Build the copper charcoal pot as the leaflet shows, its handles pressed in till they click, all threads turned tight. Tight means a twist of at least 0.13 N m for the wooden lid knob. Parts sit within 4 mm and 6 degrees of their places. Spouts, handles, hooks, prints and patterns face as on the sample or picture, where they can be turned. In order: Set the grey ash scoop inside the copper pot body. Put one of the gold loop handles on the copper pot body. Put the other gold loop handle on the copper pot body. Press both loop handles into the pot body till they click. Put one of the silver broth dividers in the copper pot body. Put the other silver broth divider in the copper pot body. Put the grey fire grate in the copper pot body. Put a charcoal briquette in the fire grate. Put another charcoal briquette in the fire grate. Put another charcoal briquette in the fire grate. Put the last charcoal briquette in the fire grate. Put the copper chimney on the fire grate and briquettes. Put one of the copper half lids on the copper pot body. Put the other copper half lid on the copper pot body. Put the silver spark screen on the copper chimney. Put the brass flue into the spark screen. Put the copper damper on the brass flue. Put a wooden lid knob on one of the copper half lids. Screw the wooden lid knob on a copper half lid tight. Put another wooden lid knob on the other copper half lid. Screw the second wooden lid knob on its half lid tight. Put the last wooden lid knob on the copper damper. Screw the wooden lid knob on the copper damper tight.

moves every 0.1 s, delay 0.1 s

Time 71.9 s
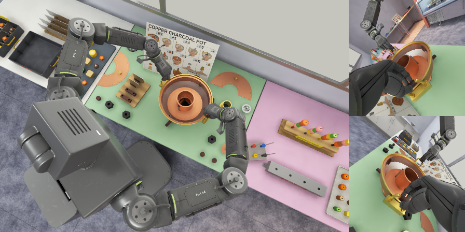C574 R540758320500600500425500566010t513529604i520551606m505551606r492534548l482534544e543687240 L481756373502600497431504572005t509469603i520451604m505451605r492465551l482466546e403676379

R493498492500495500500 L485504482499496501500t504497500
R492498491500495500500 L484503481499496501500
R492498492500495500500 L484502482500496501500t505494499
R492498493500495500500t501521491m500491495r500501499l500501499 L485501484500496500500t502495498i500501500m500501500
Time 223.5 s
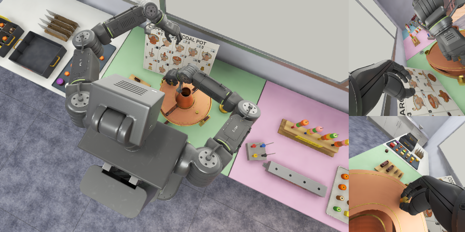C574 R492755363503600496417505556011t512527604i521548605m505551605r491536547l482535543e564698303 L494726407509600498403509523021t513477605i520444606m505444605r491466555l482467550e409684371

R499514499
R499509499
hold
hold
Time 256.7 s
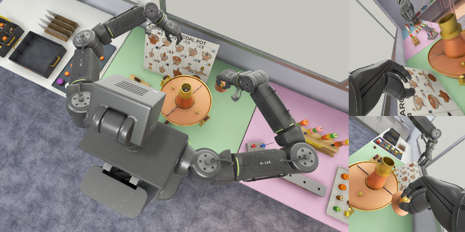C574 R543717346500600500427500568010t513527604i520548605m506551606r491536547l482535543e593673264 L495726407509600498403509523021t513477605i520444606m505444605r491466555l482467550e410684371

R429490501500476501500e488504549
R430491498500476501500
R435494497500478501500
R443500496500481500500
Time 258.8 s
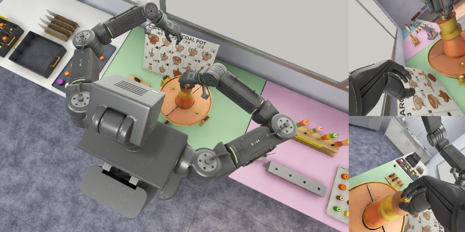C574 R510722345498600504406497535010t513527604i520548605m506551606r491536547l482535543e585680285 L495726407509600498403509523021t513477605i520444606m505444605r491466555l482467550e410684371

hold
hold
hold
R500499498
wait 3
R499500498t501511497i498495498m499493497 L490504498t500502500i500498500m500498500
R499499498500501500500t500504499i499498499m500498499 L478510498t500508500i500493500m500492500
R499499498500500500500t500499500i500501500m500501500 L461519498500501501500t500509500i500492500m500492500
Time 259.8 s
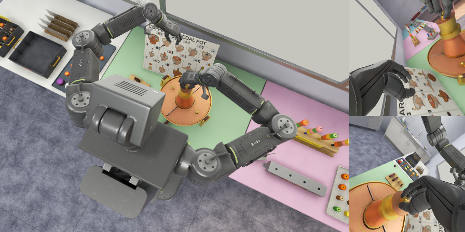C574 R510722345498600504406497535011t513527604i520548605m505551606r491536547l482535543e586680285 L493726407509600498403509523023t513478605i520443606m505443605r491466555l482467550e409684371

R499497499t500499500i501501500 L449526497
R499489499t500498500i500502500m500502500 L440530497500502501500t500503500
R500480499t500498500i500502500m500502500 L437532496500502501500
R503471503t500495500i500507500m500506500r500500501l500499501e501484505 L436533495500502502500e461505481
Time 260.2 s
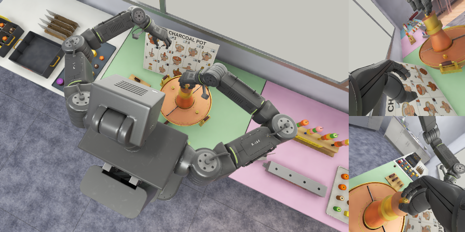C574 R510720345498600504406497535016t513524605i520551605m506554606r491536547l482535543e586679285 L474736406508600498403508524038t512486605i520435606m505435605r491466555l482467550e395687365

R507469511t500493500i500510500m500507500r500498503l500500502 L436533493501502502500e463502482
R515480528t500495500r500499505l500499503 L436533491501502502500e465500481
R521495542r500499503l501498505 L437533489e467500480
R522505545r500500502 L438534487500502501500
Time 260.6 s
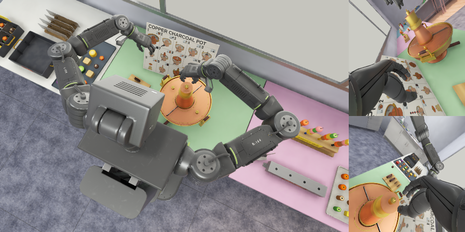C574 R512712350498600504406497535029t513518605i520560605m506560606r491534551l481535545e586675287 L456746404506600499404506526038t512486605i520435606m505435605r491466555l482467550e385688360

R519508539r500500502l500500502 L438535485500502502500
R512506524m500500499l500500502 L439534481500502502500
Rr500500502 L440534477500502502500
Rr500500502 L441533474500502502500
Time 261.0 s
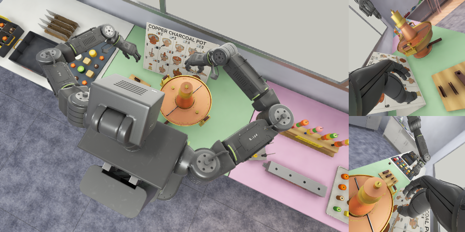C574 R518715362498600503406497535030t513518605i520561605m506560605r491534553l482533549e582676293 L436758399505600499404505528038t512486605i520435606m505435605r491466555l482467550e375687353

L442532472
Rr500500502 L443532470500502502500
Rr500500501 L444531468
L445530465501502502500
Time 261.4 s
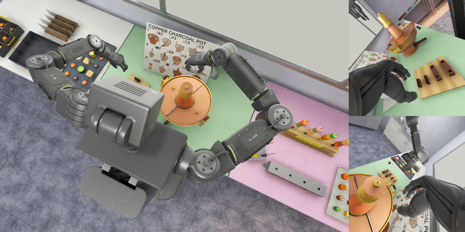C574 R518715363498600504406497535030t513518605i520561605m506560605r491534555l482533550e582676293 L414770389503600499405504530038t512486605i520435606m505435605r491466555l482467550e365686344

L446529462
L447527459501502502500
L448527457500502502500
L449526455500502502500
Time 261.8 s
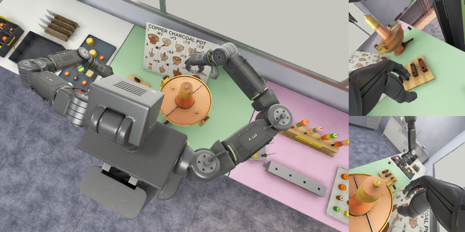C574 R518715363498600504406497535030t513518605i520561605m506560605r491534555l482533550e582676293 L398778378502600500405502532038t512486605i520435606m505435605r491466555l482467550e361683339

L450527456500502501500
L456527459500502501500e496502493
L463527466
L475526477
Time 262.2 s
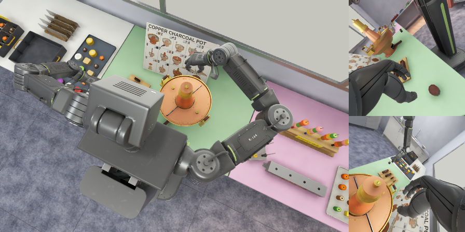C574 R518715363498600504406497535030t513518605i520561605m506560605r491534555l482533550e582676293 L383788364501600500406501534038t512486605i520435606m505435605r491466555l482467550e358682335

L486523486500501501500
L495516493
L499508497
hold
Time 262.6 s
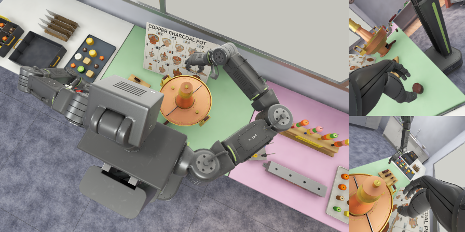C574 R518715363498600504406497535030t513518605i520561605m506560605r491534555l482533550e582676293 L378795360501600500406501535038t512486605i520435606m505435605r491466555l482467550e359687334

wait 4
L500499500
hold
hold
L501499499
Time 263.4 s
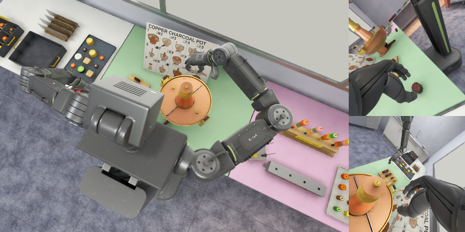C574 R518715363498600504406497535030t513518605i520561605m506560605r492534555l482533550e582676293 L377795360500600500406500535038t512486605i520435606m505435605r491466555l482467550e359688335

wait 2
L501505499
L501511499
L501516499e507519496
L501517499501500501500e507521495
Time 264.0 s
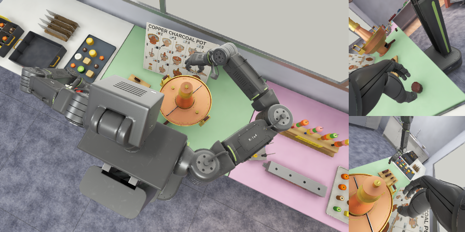C574 R518715363498600504406497535030t513518605i520561605m506560605r491534555l482533550e582676293 L378797360500600500406500535038t512486605i520435606m505435605r491466555l482467550e360689335

L500517498
L500515498
L501510498
L501505498500500500500
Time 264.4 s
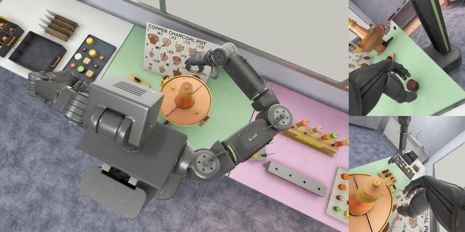C574 R518715363498600504406497535030t513518605i520561605m506560605r491534555l482533550e582676293 L378803360500600500406500535038t512486605i520435606m505435605r491466555l482467550e363697333

hold
hold
hold
Lt500496500i500504500m500503500
Lt500494500i500506500m500505500
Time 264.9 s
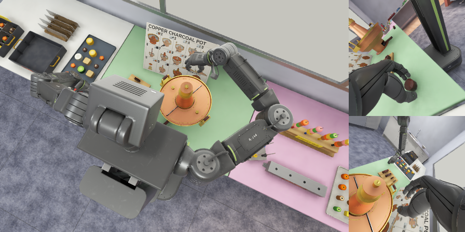C574 R518715363498600504406497535030t513518605i520561605m506560605r491534555l482533550e582676293 L378804360500600500406500535038t512486605i520435606m505435605r491466555l482467550e363697333

Lt500494500i500506500m500506500
Lt500495500i500506500m500506500
Lt500495500i500506500m500506500
Lt500495500i500506500m500506500
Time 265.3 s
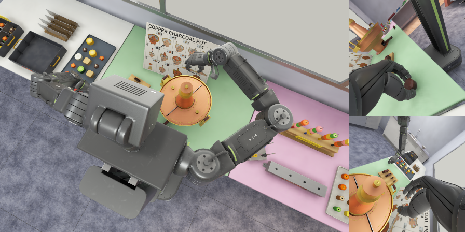C574 R518715363498600504406497535030t513518605i520561605m506560605r491534555l482533550e582676293 L378804360500600500406500535026t513480605i520442606m505442606r491466555l482467550e363697333

Lt500500499i500502500m500506500
Lt500495499i499503499m500502499
Lt501488497i499505498m500503498r500500498l501500498
Lt502483496i499507498m500504497
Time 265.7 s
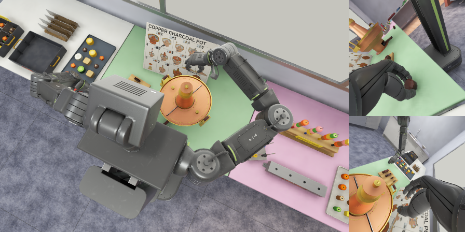C574 R518715363498600504406497535030t513518605i520561605m506560605r491534555l482533550e582676293 L378804360500600500406500535022t512480605i520445606m505446606r491466555l482467550e363697333

L500497499r500500498
L500489499i499508498m500506498r500500498l501500498
L501478498t501486496r500500498e487481496
L508465496500499500500i499509497r500500498l500500498
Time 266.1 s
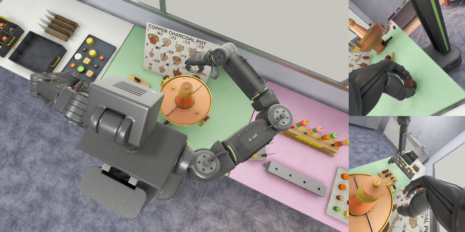C574 R518715363498600504406497535030t513518605i520561605m506560605r491534555l482533550e582676293 L378803360500600500406500535020t513477604i520445606m506445605r492466553l483467548e363697333

L517455493500498500500
L530449488500497500500r500500498l500500498
L541448484500497499500
L548449481500496499500
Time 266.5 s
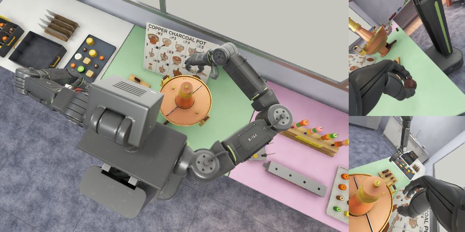C574 R518715363498600504406497535030t513518605i520561605m506560605r491534555l482533550e582676293 L384788358499600500405499533020t512477604i521446605m506445605r492466550l482467545e355678333

L551451480500496499500t502486496i498508498r500499498l500499499
L552453479500496499500
L554455480499496499500
L557458482499496499500
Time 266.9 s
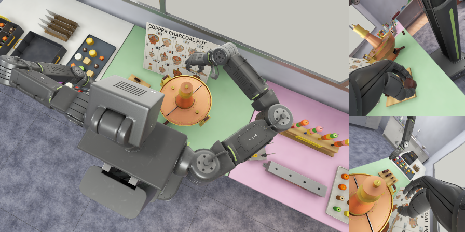C574 R518715363498600504406497535030t513518605i520561605m506560605r491534555l482533550e582676293 L398775353499600501404499529020t512477604i520445606m506445605r492465549l482466544e355666334

L561462484500496499500r500499499l500499499
L565469486500496499500
L568475488500496499500
L570483492500496499500
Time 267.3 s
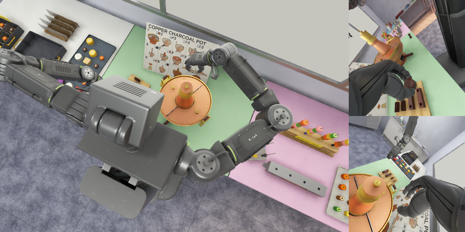C574 R518715363498600504406497535030t513518605i520561605m506560605r491534555l482533550e582676293 L417762348499600500403499525020t513477604i520445606m506445605r492465548l482465543e355659335

L571489497500495499500e503570493
L571493503501494499500e511584493
L572495507501494500500e524589498
L572495511501495500500
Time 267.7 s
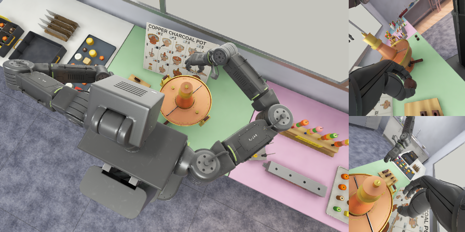C574 R518715363498600504406497535030t513518605i520561605m506560605r491534555l482533550e582676293 L440758346500600500402500521020t513477604i520445606m506445605r492464547l482465543e356678334

L571494514501495500500
L570492517501496500500
L569490519500496500500
L568489522500496499500
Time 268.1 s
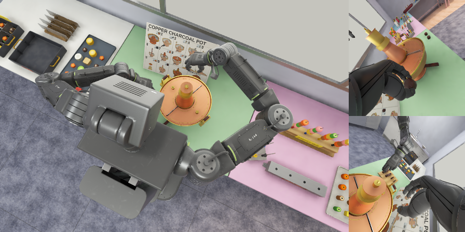C574 R518715363498600504406497535030t513518605i520561605m506560605r491534555l482533550e582676293 L463756351499600500401499516020t513477604i520445606m506445605r492464547l482465543e370705336

L566490523500496499500
L559494522501496499500
L550500519
L534508513501498500500
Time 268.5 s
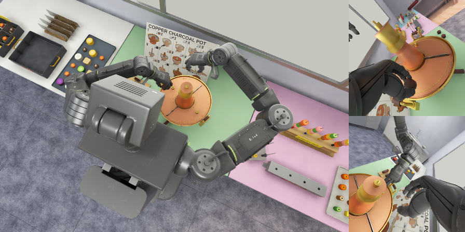C574 R518715363498600504406497535030t513518605i520561605m506560605r491534555l482533550e582676293 L487753360499600500401499511020t513477604i520445606m506445605r492464547l482465543e395718345

L519514506
L507513502
hold
hold
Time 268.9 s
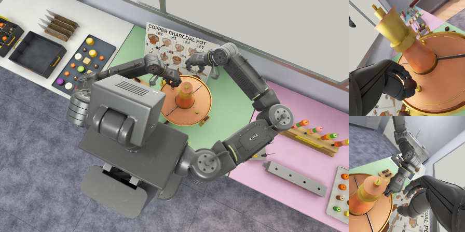C574 R518715363498600504406497535030t513518605i520561605m506560605r491534555l482533550e582676293 L494757363499600500400499509020t513477604i520445606m506445605r492464547l482465543e401720345

hold
L499500499
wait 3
L498500499
hold
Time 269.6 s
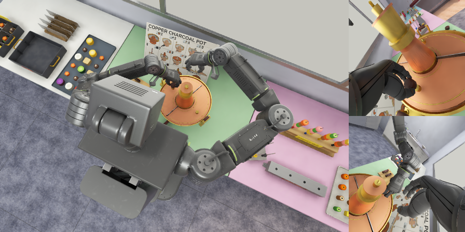C574 R518715363498600504406497535030t513518605i520561605m506560605r491534555l482533550e582676293 L494757363499600500400499509020t513477604i520445606m506445605r492464547l482465543e401720345

hold
hold
hold
L499501499500500499500
L499502500
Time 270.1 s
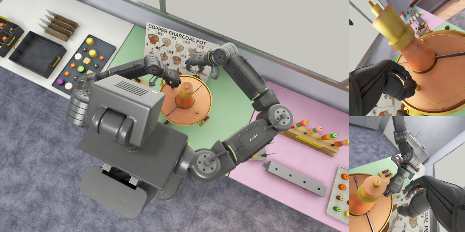C574 R518715363498600504406497535030t513518605i520561605m506560605r491534555l482533550e582676293 L493758363499600500400499509020t513477604i520445606m506445605r492464547l482465543e400720345

L499505500
L499507500
L500508499
L500508499
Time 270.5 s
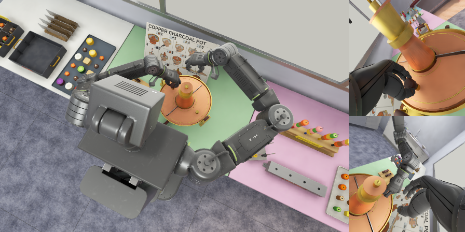C574 R518715363498600504406497535030t513518605i520561605m506560605r491534555l482533550e582676293 L493760363500600500400500509020t513477604i520445606m506445605r492464547l482465543e400721344

hold
hold
hold
Lt503487496m499507497
Le498495506
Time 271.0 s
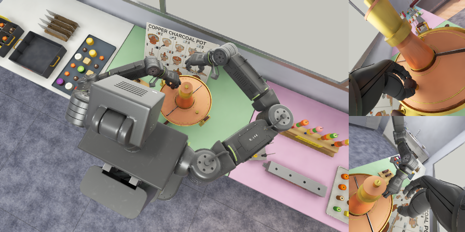C574 R518715362498600504406497535030t513518605i520561605m506560605r491534555l482533550e582676293 L493761363500600500400500509019t513477604i520445606m506445605r492464547l482465543e400721344

Le496488512
Le496486514
hold
hold
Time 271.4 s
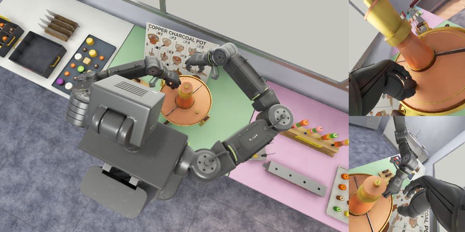C574 R518715363498600504406497535030t513518605i520561605m506560605r491534555l482533550e582676293 L493761363500600500400500509019t514477604i520445606m505446605r492464547l482465543e399717347

hold
hold
L499500499500517500500t501486497m500505498
L499500499500534500500
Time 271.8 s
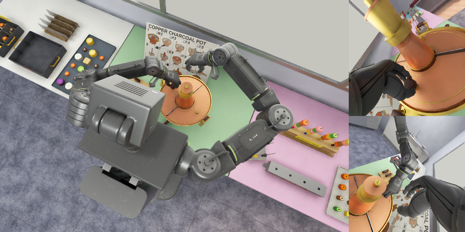C574 R518715362498600504406497535030t513518605i520561605m506560605r491534555l482533550e582676293 L493761363500600500400500509019t514477604i520445606m505446605r492464547l482465543e399717347

L499500499500549500500
L500500499500554500500e532484525
L500499499500555500500e536476530
L500499499500553499500e538469532
